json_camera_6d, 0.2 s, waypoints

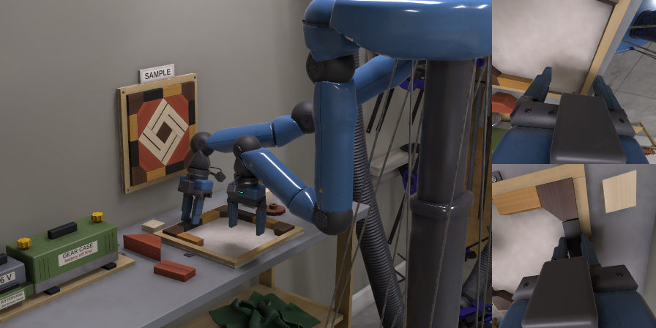R -165 162 2205, -17 98 8, -77 -19 61, 28. L 2 171 2055, -1 95 31, 80 19 -57, 83. Base. Camera 852, 0 -95 -30
{"right": {"position": [-0.165, 0.162, 2.205], "rotation": [-0.611, -0.038, -0.790, -0.773, -0.186, 0.607], "gripper": 0.028}, "left": {"position": [0.002, 0.171, 2.055], "rotation": [0.597, -0.244, 0.765, 0.803, 0.189, -0.566], "gripper": 0.083}, "base": [0.000, 0.000, 0.000]}

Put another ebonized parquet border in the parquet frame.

{"right": {"position": [-0.165, 0.161, 2.205], "rotation": [-0.612, -0.038, -0.790, -0.772, -0.187, 0.607], "gripper": 0.036}, "left": {"position": [0.001, 0.171, 2.055], "rotation": [0.602, -0.240, 0.761, 0.798, 0.194, -0.570], "gripper": 0.083}, "base": [0.000, 0.000, 0.000]}
